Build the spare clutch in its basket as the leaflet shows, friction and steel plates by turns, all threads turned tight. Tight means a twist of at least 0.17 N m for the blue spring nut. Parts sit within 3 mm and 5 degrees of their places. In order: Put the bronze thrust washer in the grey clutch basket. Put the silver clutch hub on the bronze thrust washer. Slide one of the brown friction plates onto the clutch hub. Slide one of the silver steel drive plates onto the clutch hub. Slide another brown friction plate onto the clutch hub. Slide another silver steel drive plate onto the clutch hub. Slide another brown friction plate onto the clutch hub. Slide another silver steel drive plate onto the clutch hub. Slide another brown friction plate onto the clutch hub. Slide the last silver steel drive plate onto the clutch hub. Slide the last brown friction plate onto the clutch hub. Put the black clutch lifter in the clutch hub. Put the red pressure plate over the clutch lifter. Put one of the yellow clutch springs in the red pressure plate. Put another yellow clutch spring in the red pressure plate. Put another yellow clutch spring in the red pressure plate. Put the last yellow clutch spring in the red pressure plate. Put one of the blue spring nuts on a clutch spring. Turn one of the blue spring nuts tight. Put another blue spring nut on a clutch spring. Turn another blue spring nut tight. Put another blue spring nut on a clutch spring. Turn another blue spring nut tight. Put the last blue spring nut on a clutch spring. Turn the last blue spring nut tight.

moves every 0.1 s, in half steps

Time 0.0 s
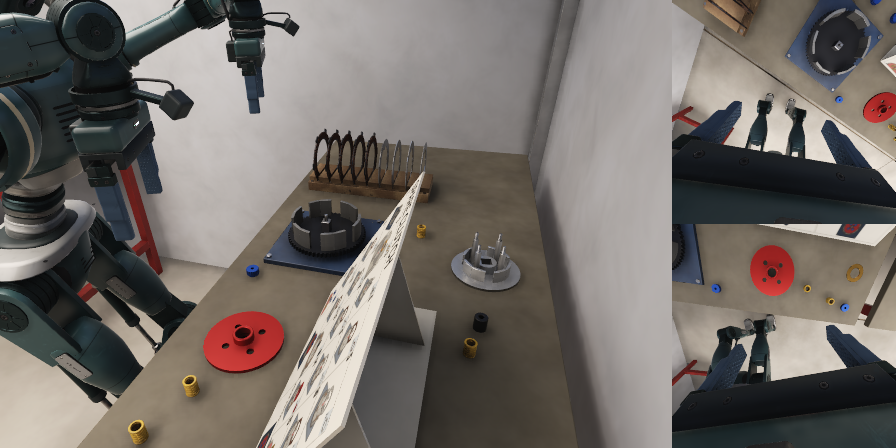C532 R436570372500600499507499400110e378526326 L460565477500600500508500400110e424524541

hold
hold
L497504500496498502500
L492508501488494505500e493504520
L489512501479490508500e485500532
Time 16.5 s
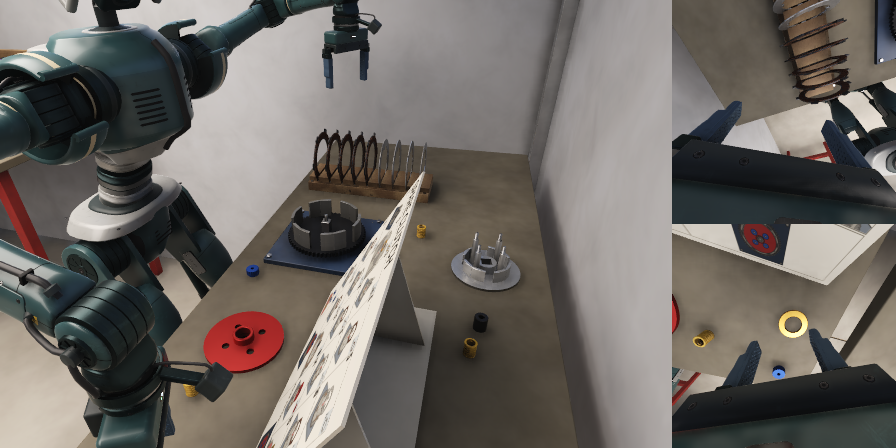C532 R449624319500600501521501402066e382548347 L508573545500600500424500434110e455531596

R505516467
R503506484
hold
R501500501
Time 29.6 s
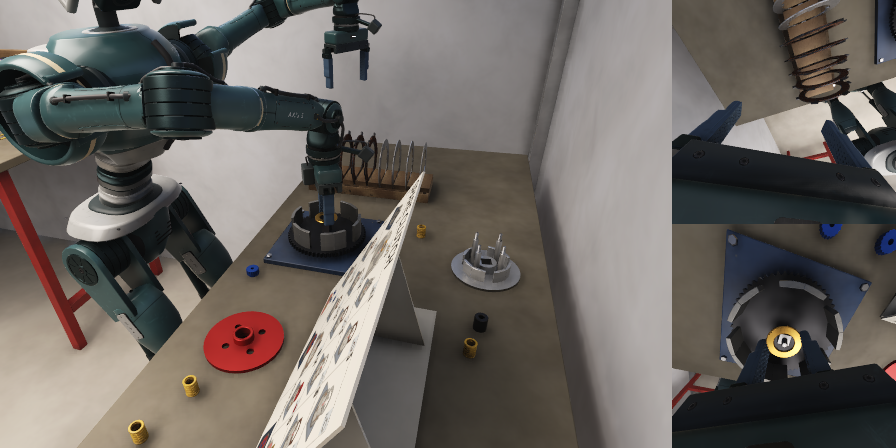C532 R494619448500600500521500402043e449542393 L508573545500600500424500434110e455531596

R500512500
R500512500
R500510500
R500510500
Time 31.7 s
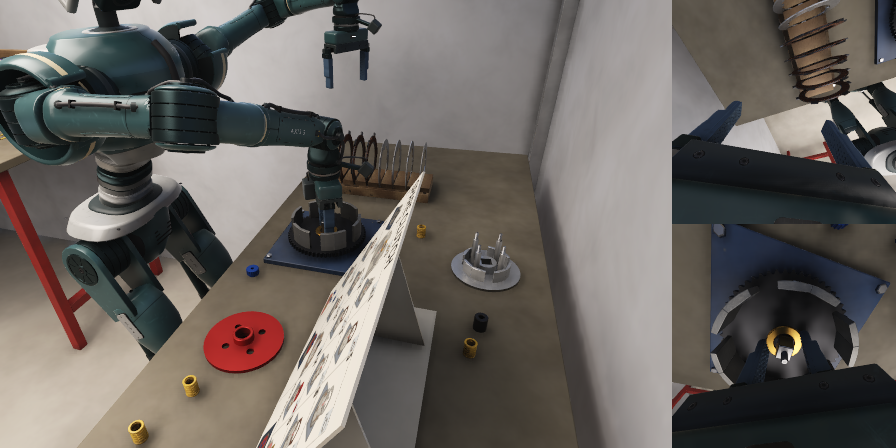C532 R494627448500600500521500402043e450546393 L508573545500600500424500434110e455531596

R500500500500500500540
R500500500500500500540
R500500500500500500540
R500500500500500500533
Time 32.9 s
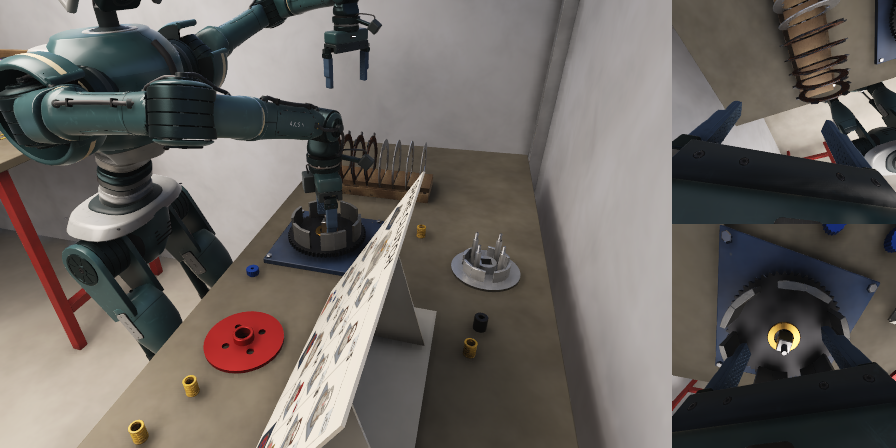C532 R495621448501600500520500402098e450545392 L508573545500600500424500434110e455531596

R522434490500508494500
R541434483499516486500
R564438476497526479500e493462502
R582444471497532473500e496468507
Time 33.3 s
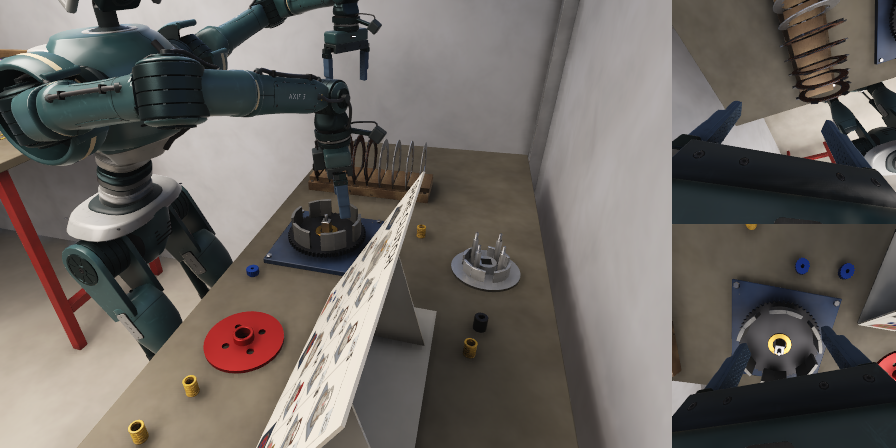C532 R505607444513599498506497400098e448537392 L508573545500600500424500434110e455531596

R590446468500534470500e499474510
R593446465498536469500e501478514
R588450463497534470500e504482520
R580454470498530472500e506488521
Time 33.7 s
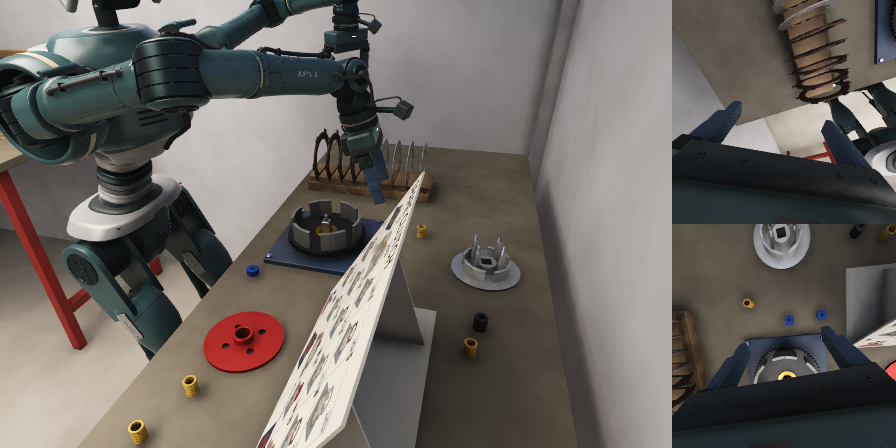C532 R524596436532594492480498402098e449533395 L508573545500600500424500434110e455531596

R562464475499524477500e505492518
R541476483499516486500e504496514
R521488492499508492500
R508496497
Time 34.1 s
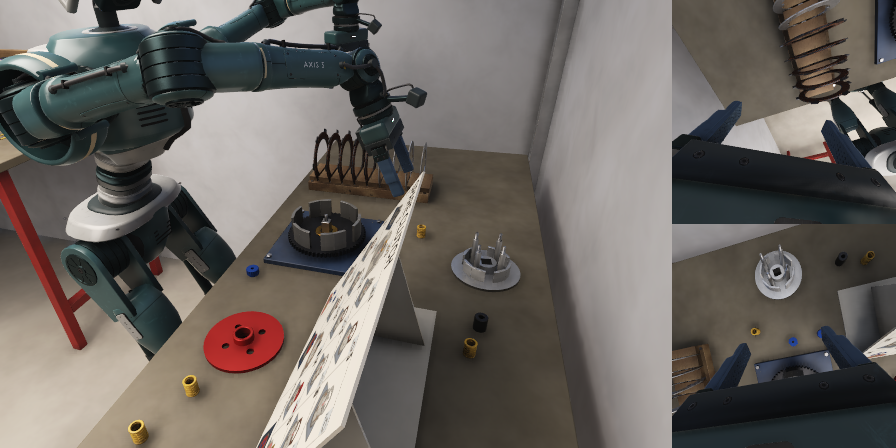C532 R532591433540591487470500405098e449532398 L508573545500600500424500434110e455531596

hold
hold
hold
B505502500
B517505500
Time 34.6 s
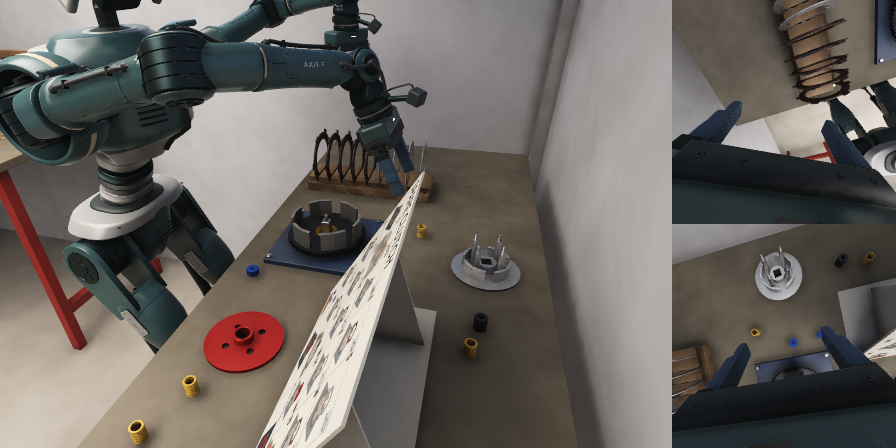C532 R533591433541591487470500405098e450532398 L508572545500600500424500434110e456531596

B532509500
R506504500 B545513501
B553515501
B555515500
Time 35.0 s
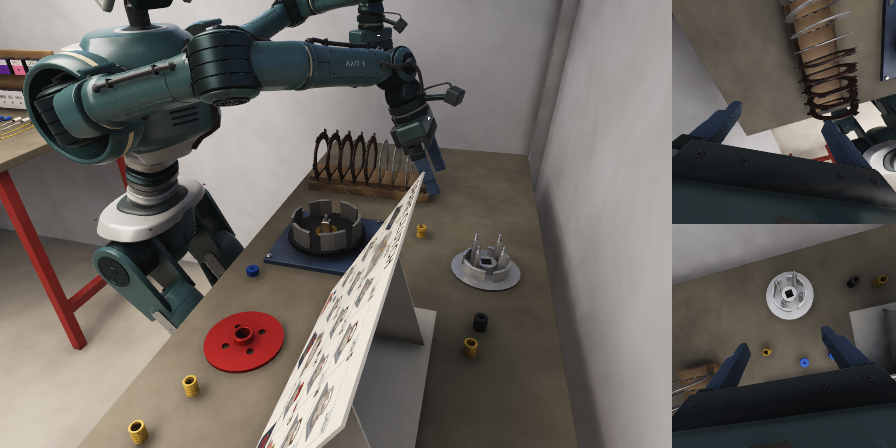C532 R551591433540591487470500405098e468531398 L527573545500600500425500434110e474531596

B551514500
B542512500
B529509501
B514505500
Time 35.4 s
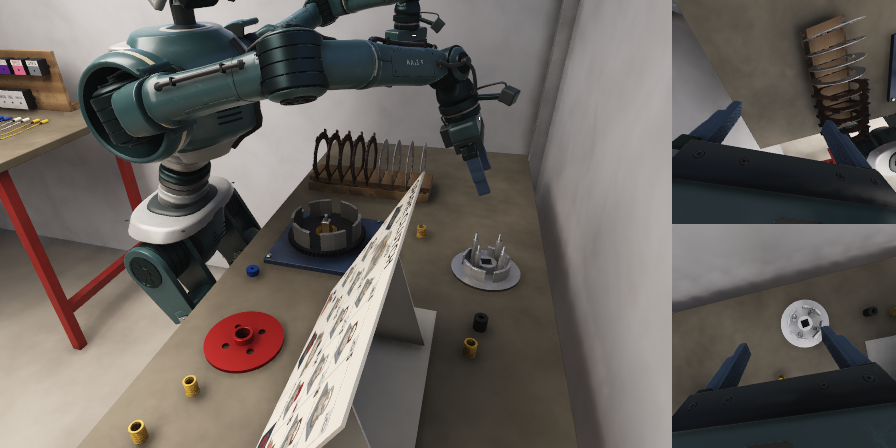C532 R571592433540591487470500405098e488531397 L547573544499600500425499434110e493531595

hold
hold
hold
hold
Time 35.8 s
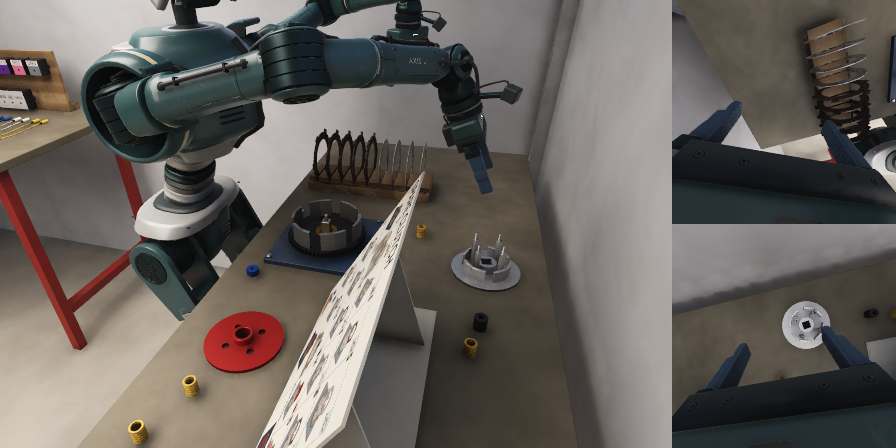C532 R571591433540591487470500405098e488531398 L547573544500600500425500434110e494531595

hold
hold
R500510494500498503508
R500522484502496507500
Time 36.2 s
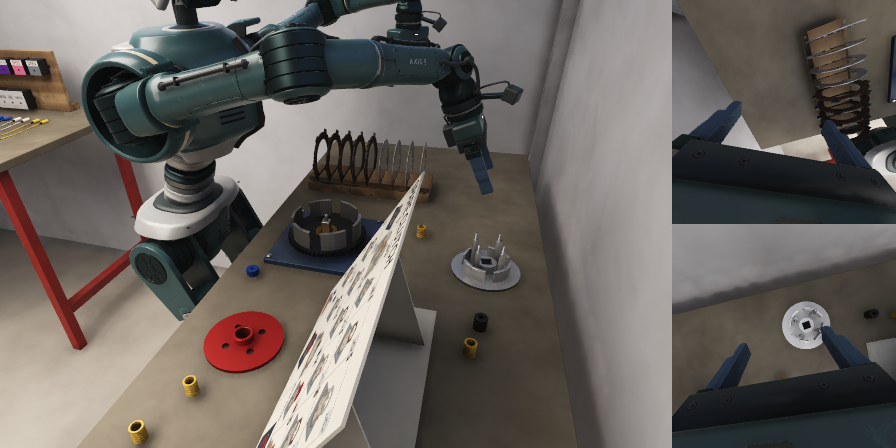C532 R571592433540591488471500404099e488532397 L547573544500600500425500434110e494531595

R501542472504494514500
R500556460505492518500
R500564457507490522500
R500560457506490521500
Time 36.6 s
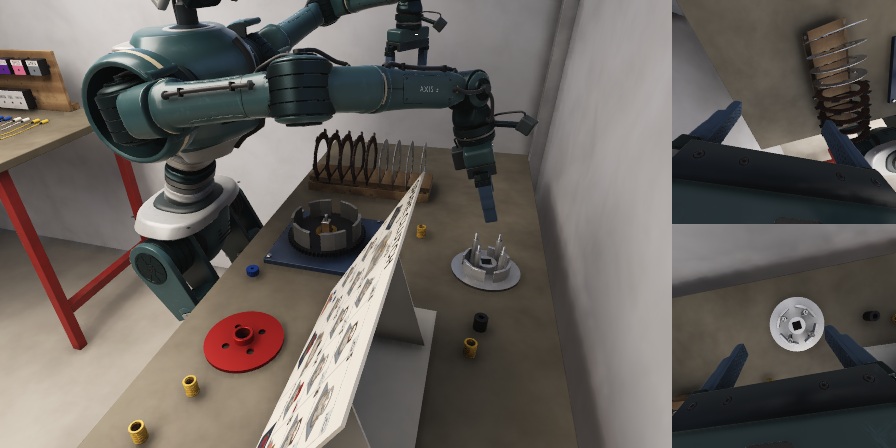C532 R572603425528596493476500403106e490540396 L547573544500600500425500434110e494531595

R500546470504492517500
R499528480502496510500
R499512492502498504500
R500504497
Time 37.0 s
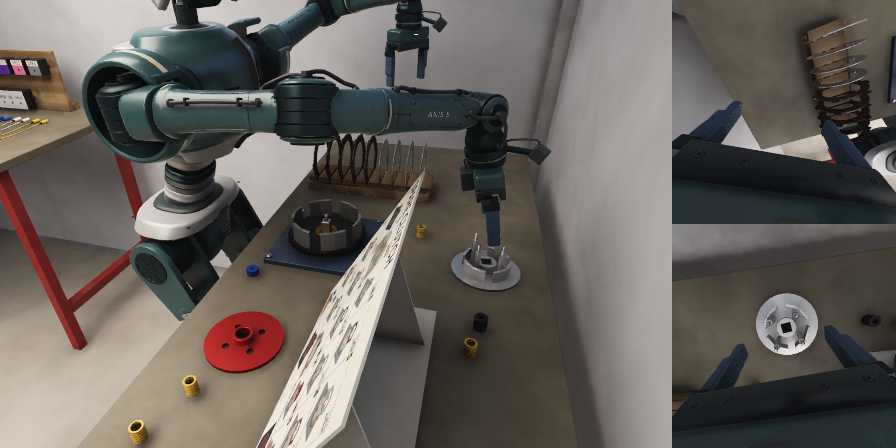C532 R572610420520598496480500402106e491546396 L547573544500600500425500434110e494531595

hold
hold
R503506497500498500500
R505514497499496499500
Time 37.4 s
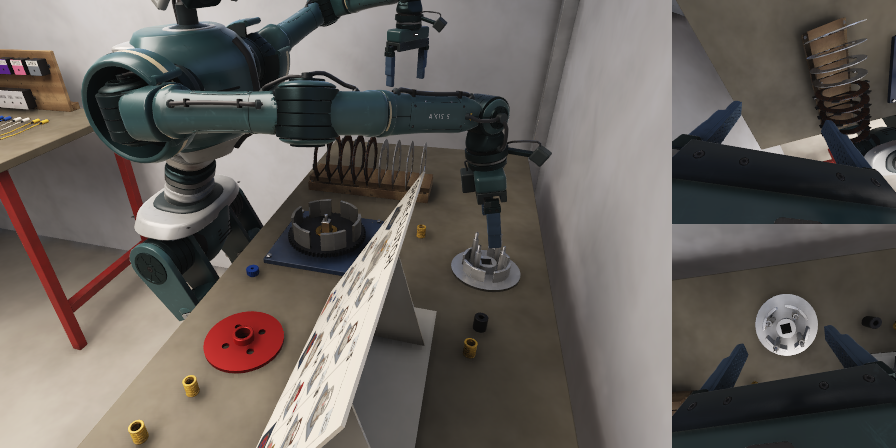C532 R572611420520598496481500402106e491547396 L547573544500600500425500434110e494531595

R505528497499496499500
R504540498500496500500
R503548500e506522511
R501552501
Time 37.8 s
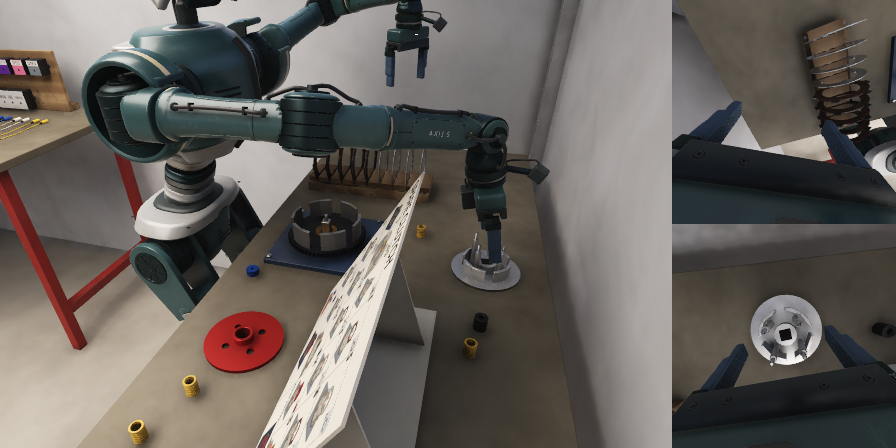C532 R573620420521598497483500401106e492551398 L547573544500600500425500434110e494531595

R500552500
R499550499
R500538500
R500524500
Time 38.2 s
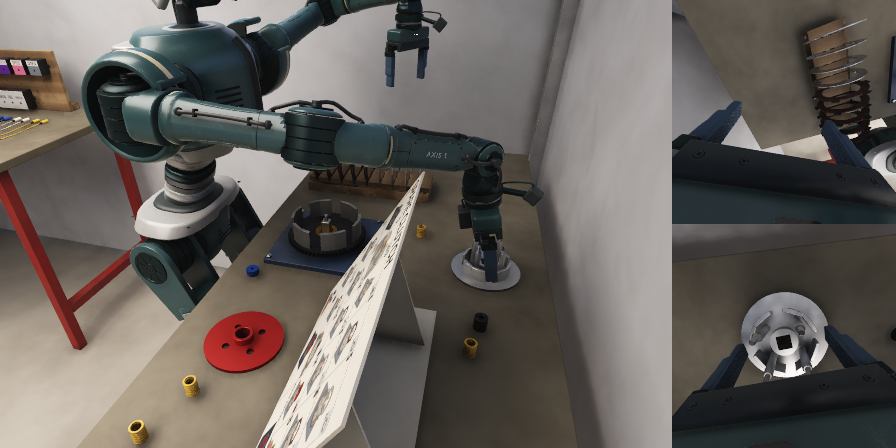C532 R573629419521598497483500401106e492557399 L547573544500600500425500434110e494531596

R501512501
hold
hold
hold
R499500499500500500460
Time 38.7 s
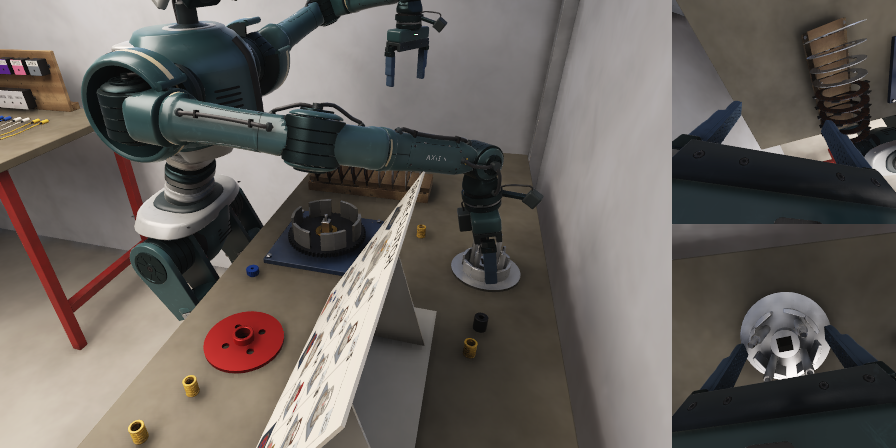C532 R573630420521598497483500401106e492558400 L547573544500600500425500434110e494531596

R499500499500500500460
R500500500500500500460
R500500500500500500460
R499500501500500500460
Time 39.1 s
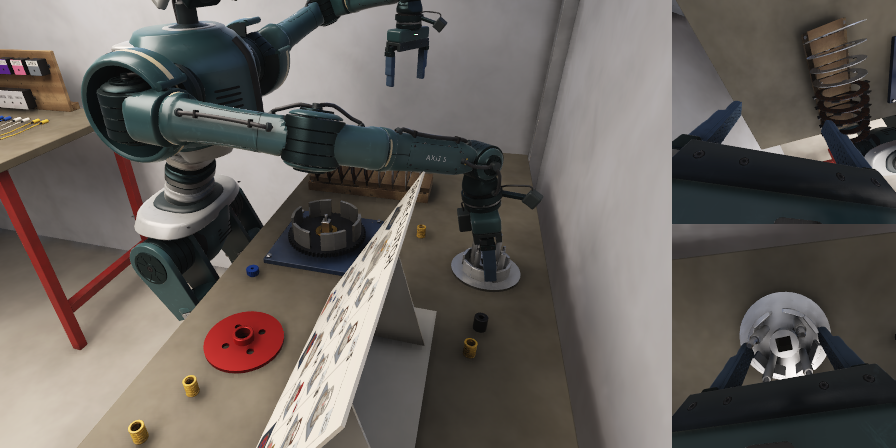C532 R573630419521598497483500401088e492558400 L547573544500600500425500434110e494531595

R499500501500500500490
R500496500500500500490
R501488501500500500490
R497472503500498500500
R486454507500492500500
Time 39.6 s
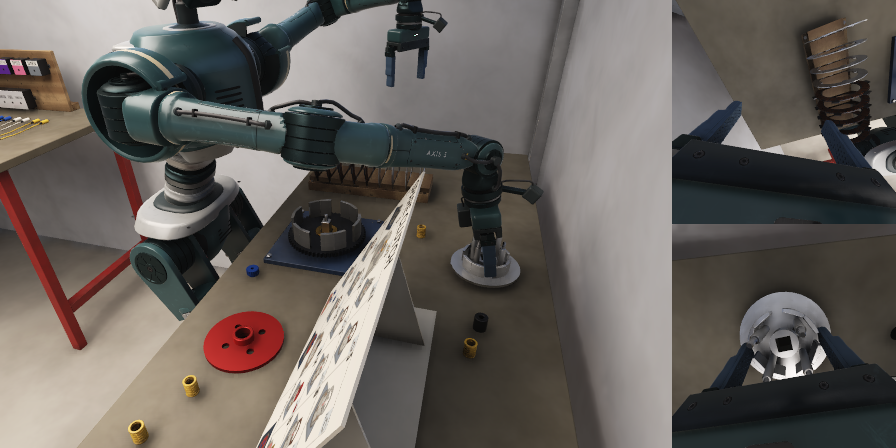C532 R572627420521598497485500401088e492556399 L547573544500600500425500434110e494531596

R471440512500482500500e486450461 Le500502500
R452436519500470500500
R435434528499460501500
R424436534499454501500
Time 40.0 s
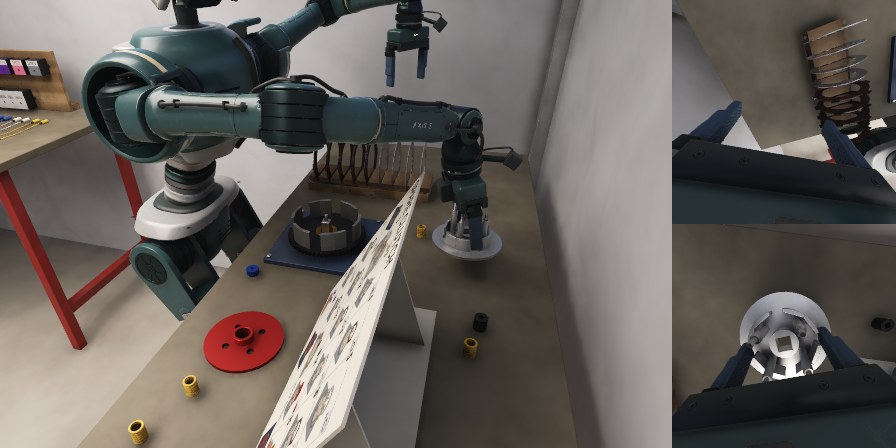C532 R561613425521598501509499400088e487546388 L547573544500600500425500434110e494531595

R419442538501452501500e464456450
R413454538501450501500e463462454
R409468537500450500500e466474460
R403484540499450501500e470484465
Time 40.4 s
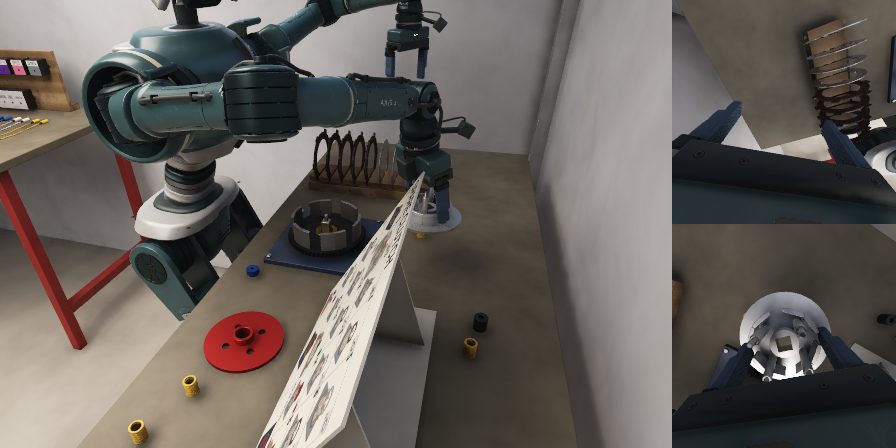C532 R542605433519598508544499410088e479538378 L547573544500600500425500434110e494531595

R400494540500450503500e471494466
R399502542501450501500e476496473
R399504542501450501500e479496479
R398504540500450503500e483498483
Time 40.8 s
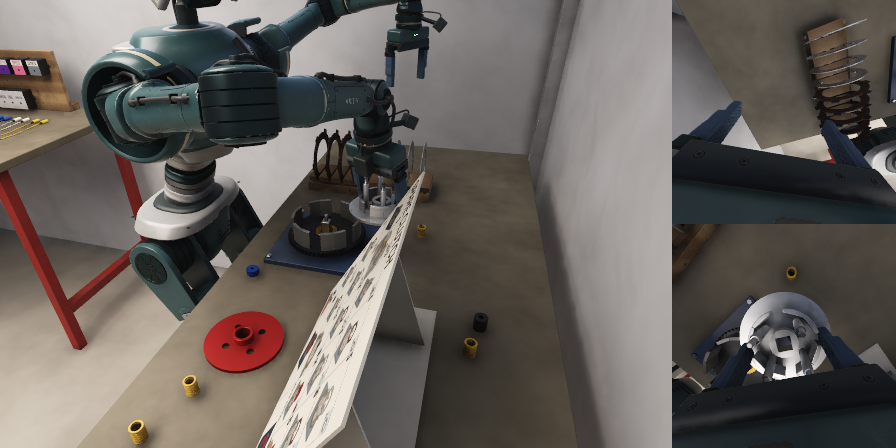C532 R520606442514598514574499432088e474536372 L547573544500600500425500434110e494531595

R398504540500452503500e488502487
R402506539501452501500e493500493
R413508535500458500500
R434512527500468500500
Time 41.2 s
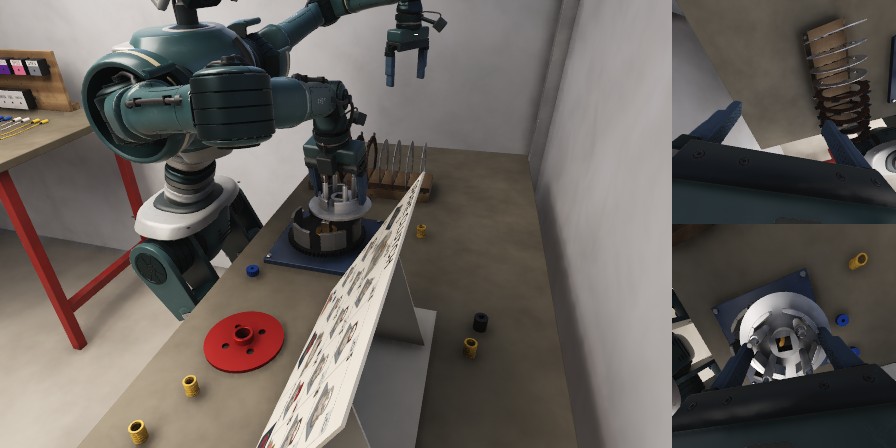C532 R500607449509598518592499460088e472536370 L547573544500600500425500434110e494531595

R457514518501478501500
R479512508501488501500
R492506503
hold
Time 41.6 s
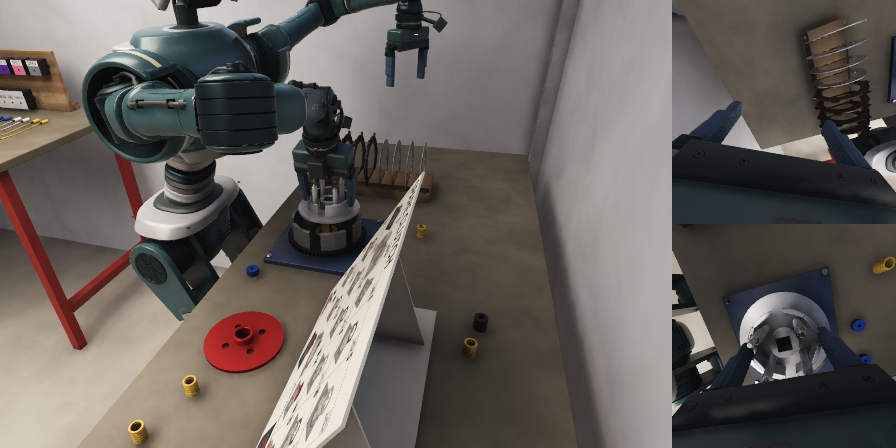C532 R496610451507598519594500467088e473538371 L547573544500600500425500434110e494531595

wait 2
R500500497
R497502495500498500500
R495502493499496501500
R495502493
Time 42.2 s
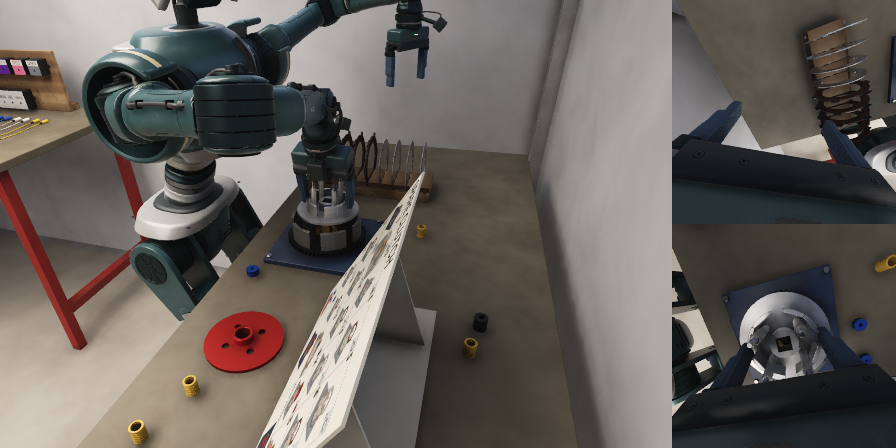C532 R495611450506598519595500468088e473539370 L547573544500600500425500434110e494531595

R497502492500498500500
R494504492500496500500
R495504493
R497506497
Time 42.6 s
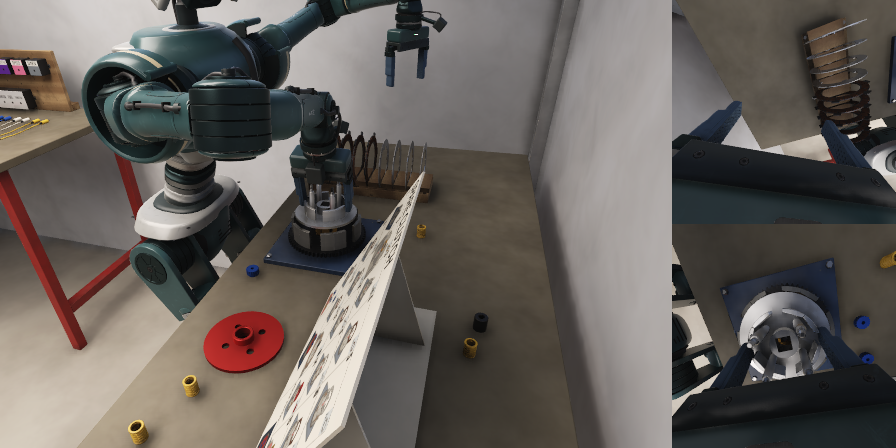C532 R494612449506598518595500470088e471539369 L547573544500600500425500434110e494531595

R500508500
R500510500
R500510500
R500508500
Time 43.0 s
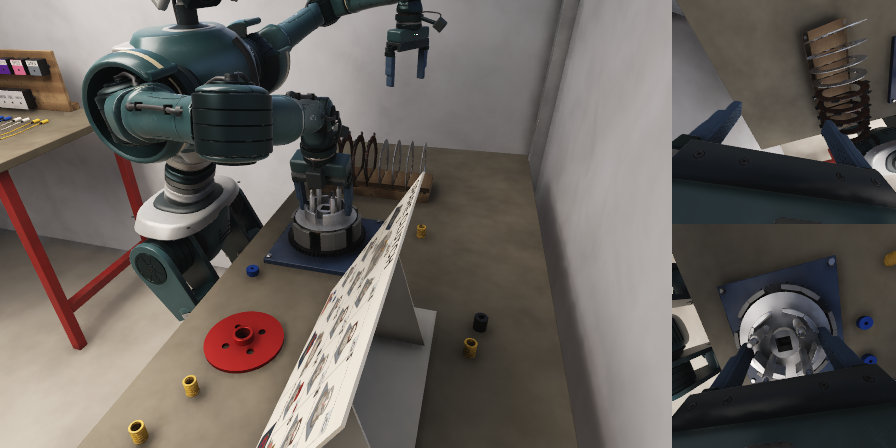C532 R494614449506598518595500470088e472541369 L547573544500600500425500434110e494531595

R500508500
R500510500
R500510500
R500508500
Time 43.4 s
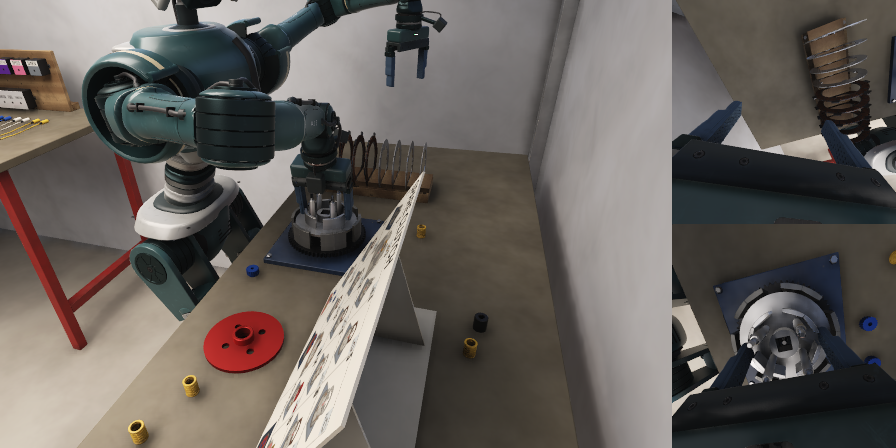C532 R494617449506598518595500470088e472542369 L547573544500600500425500434110e494531595

R500508500
R500508500
R500510500e503498503
R500510500
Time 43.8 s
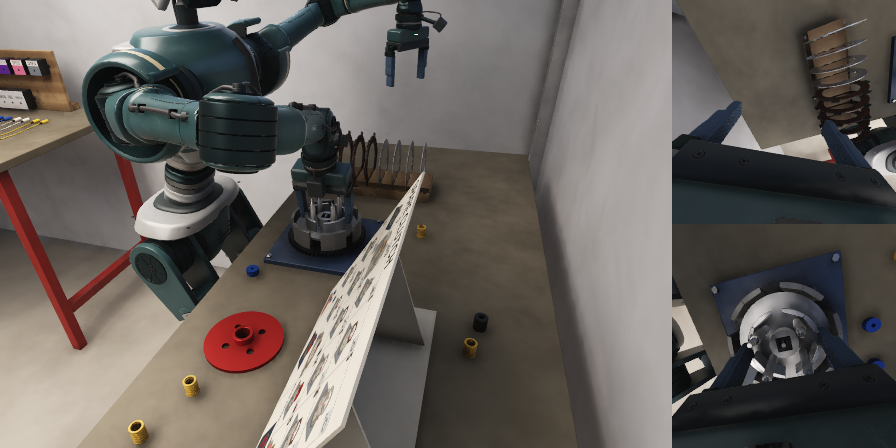C532 R494619449506598518595500470088e473543369 L547573544500600500425500434110e494531595

R500508500
R499508501
R500508500
R500508500
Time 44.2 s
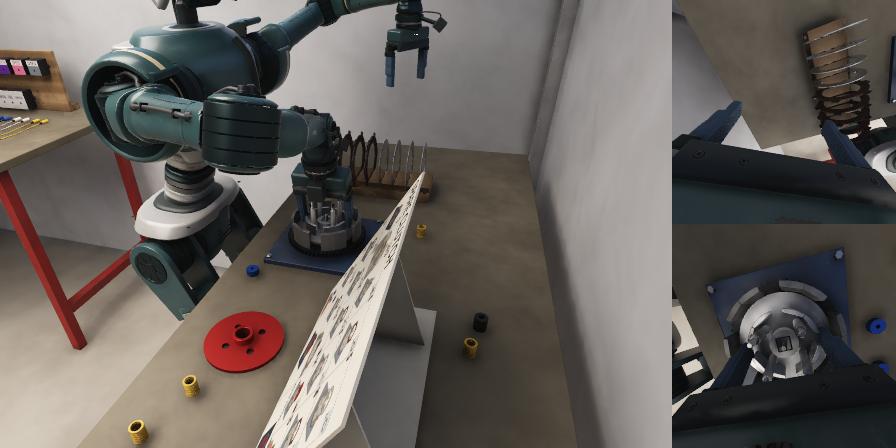C532 R494621449506598518595500470088e473544370 L547573544500600500425500434110e494531596

R500506500
hold
R499498499
hold
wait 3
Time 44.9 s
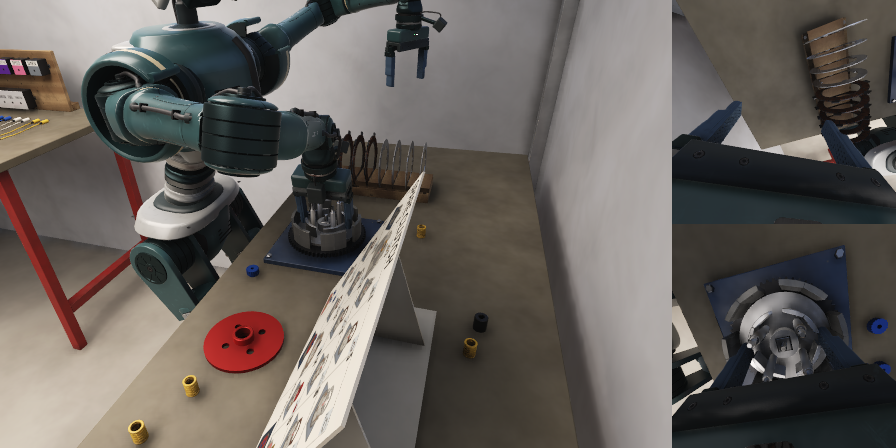C532 R494622448506598518595500470088e473544370 L547573544500600500425500434110e494531596

hold
R499500501500500500510 L500500500500500500460
R499500501499500499509 L500500500500500500460
L500500500500500500460
R500500500500500500500 L500500500500500500460
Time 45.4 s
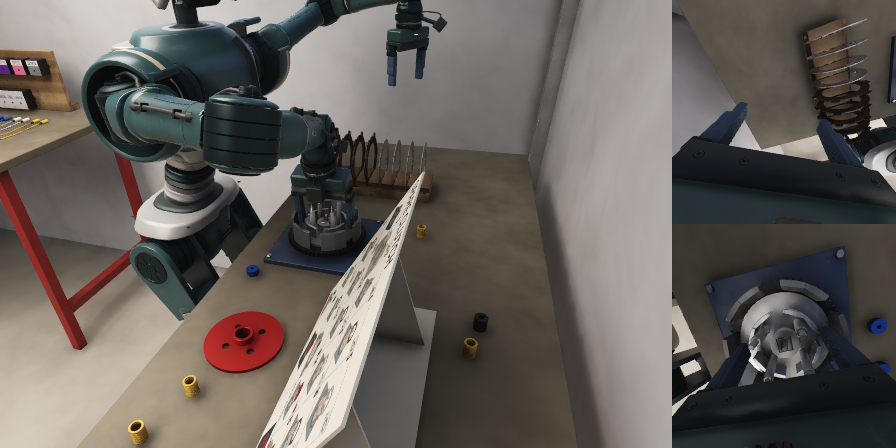C532 R494622449506598518595499470097e474544370 L547573544500600500425500434091e494531596

L500500500500500500460
L500500500500500500460
L500500500500500500460
L500500500500500500460
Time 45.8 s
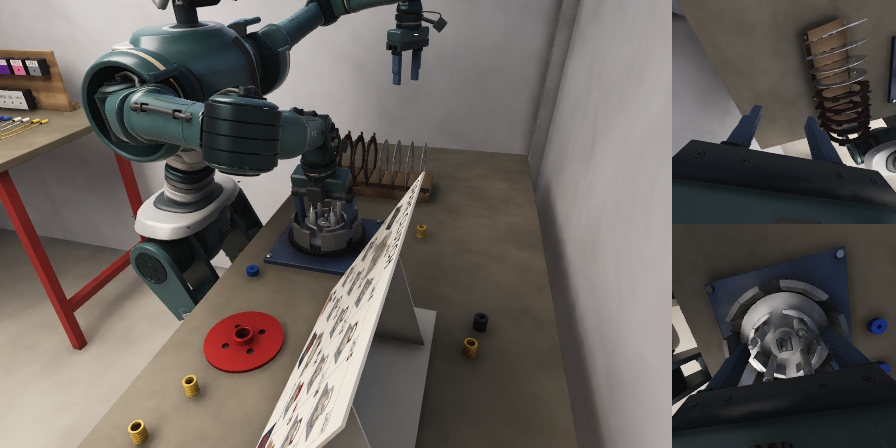C532 R494622449506598518595500470097e474544370 L547573544500600500425500434055e494531596

L500500500500500500462
hold
hold
hold
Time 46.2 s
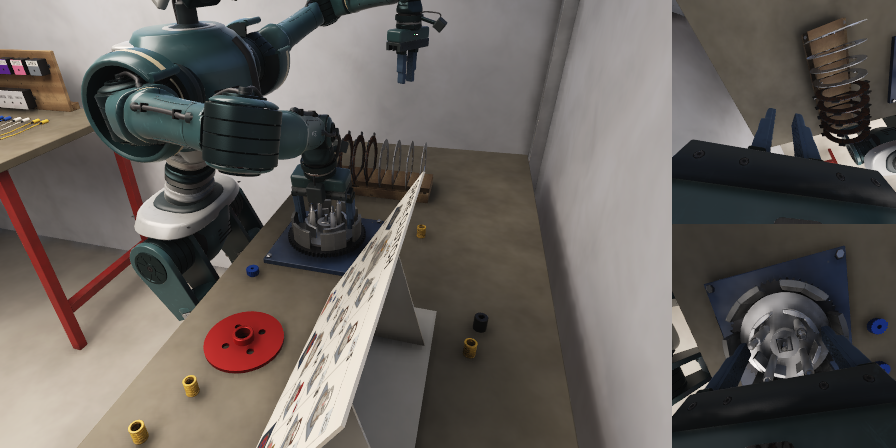C532 R494622449506598518595500470097e474544370 L547573544500600500425500434019e494531596

hold
hold
R500494500 L496504496
R500484500 L490508491
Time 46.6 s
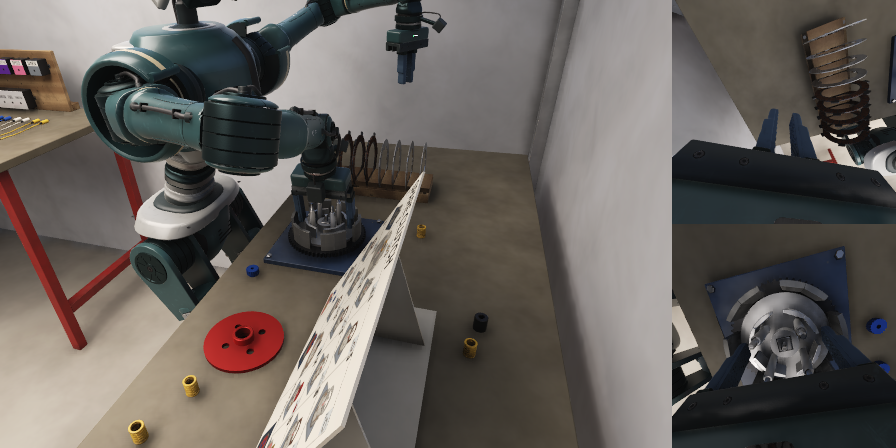C532 R494621449506598518595500470097e473544370 L546573544500600500425500434017e494531596

R500468500 L479518481500498500500
R500448500 L467530471
R498434493500502500500 L457536464500498500500
R495430482499508501500 L455538460500496500500
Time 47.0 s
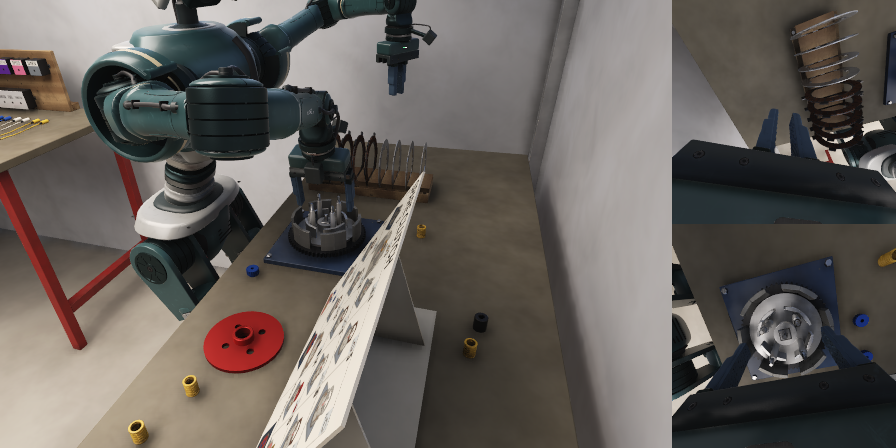C532 R494609448506598518595499469097e471539368 L539580537500600500426500433017e494533596

R486436464497516503500 L461532466
R479448442496526504500e438470458 L473522476
R474458421496534504500e418478451 L485512487
R469464408495540506500e405488448 L494506495
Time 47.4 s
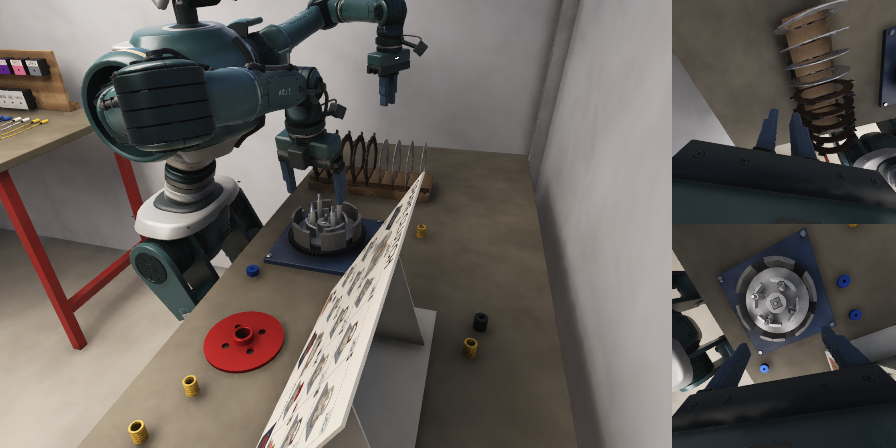C532 R489598434507599514586501450097e458533360 L534584533500600500426500432017e494533596

R469468408495542506500
R471472415495540506500
R476478431495532506500
R483484453496522504500
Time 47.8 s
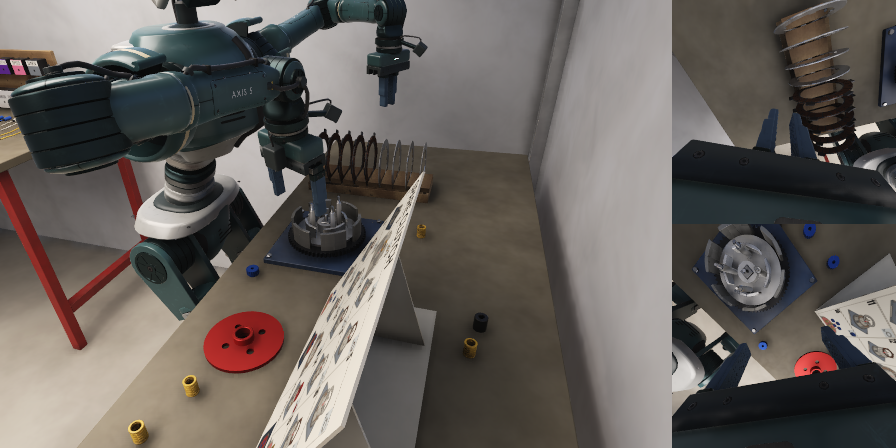C532 R483593417506599510570502429097e438534351 L534584533500600500426500432017e494533596

R491492474497512503500
R496498489
R500500497
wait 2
B496498500
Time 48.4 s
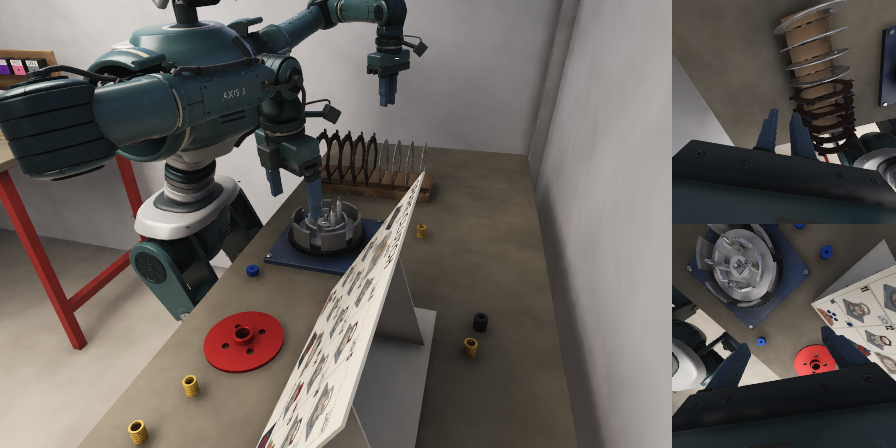C532 R482592415506599509568502426097e435535350 L534584533500600500426500432017e494533596

B485494499
L497498500 B470488498
B458483497
B452481496
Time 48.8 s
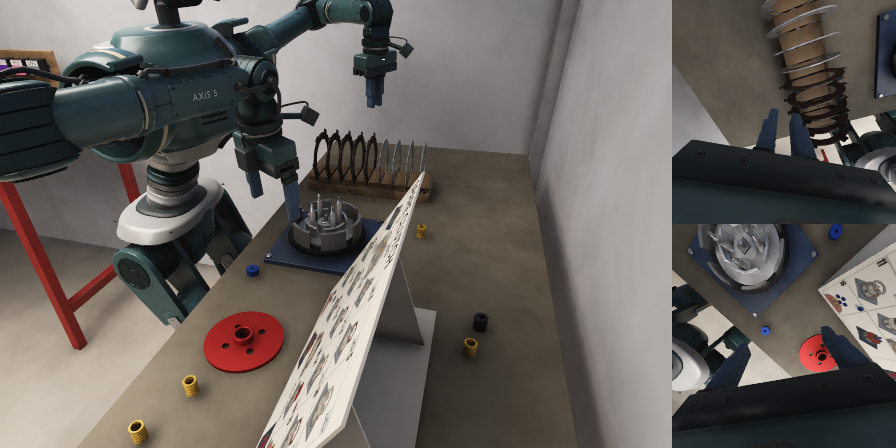C532 R470592414506599508567503426097e422535349 L522584531500600500426500433017e483533595

B454482496
B462485497
B475490499
hold
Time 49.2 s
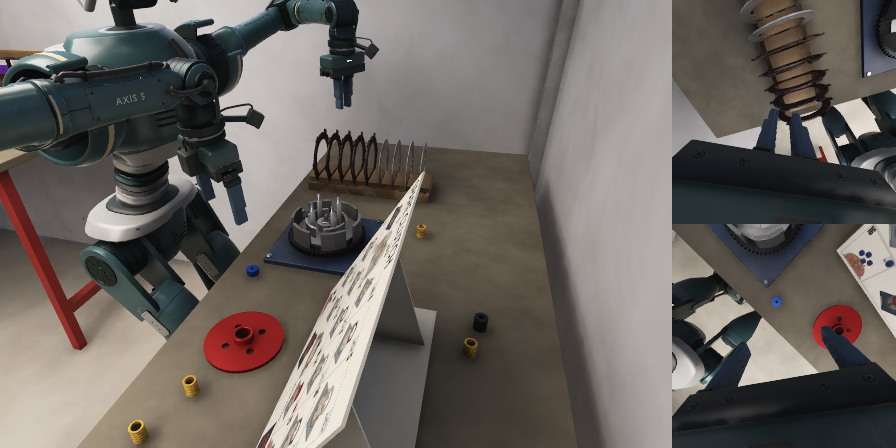C532 R451592412506599509567502426097e403535348 L504584529500600500425500433017e466533593

hold
hold
hold
hold
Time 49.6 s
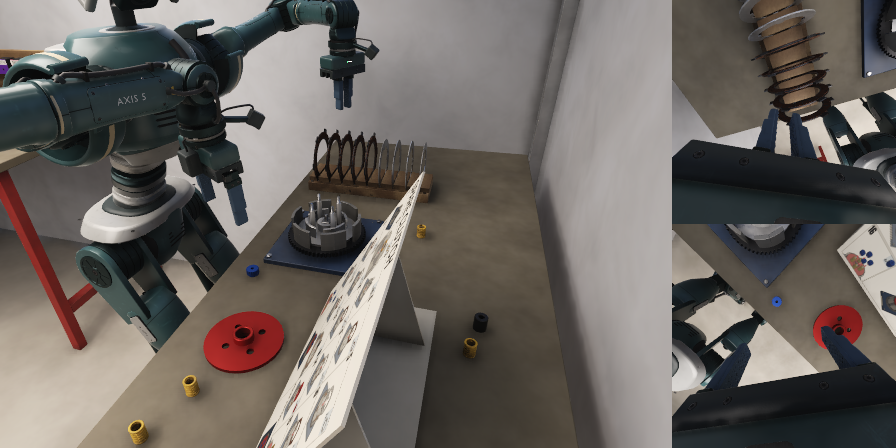C532 R452592412506599508567502426097e403535348 L505584529500600500425500433017e466533593

hold
hold
R504502490499506501500 L496502499500508500500
R507502477499512501500 L491504498500518500500
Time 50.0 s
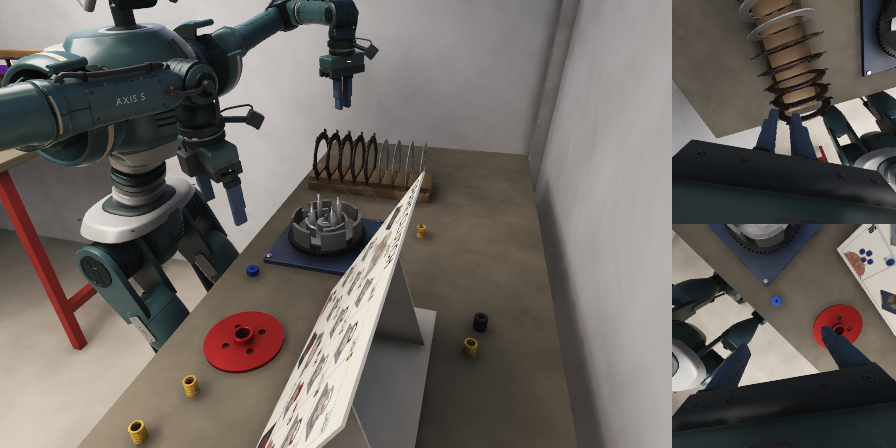C532 R452592411506600508566502424097e403535348 L505584529500600500424500435017e466533593

R513504458497522503500 L484508497500532500500
R518506441496530504500 L478512494500546500500
R524508425495538506500 L473514492500558500500
R526508416493544507500 L470516492500564500500
